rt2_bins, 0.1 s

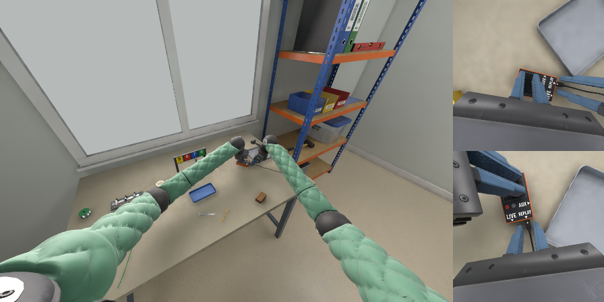R 966 8 779, 9 41 -91, 98 -22 0, 21. L 979 91 793, 48 -9 -87, -18 -98 0, 16. Camera 148 19 1479, 78 16 -60, 20 -98 0

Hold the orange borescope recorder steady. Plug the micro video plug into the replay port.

0 128 127 130 128 128 128 207 128 128 130 128 128 128 218
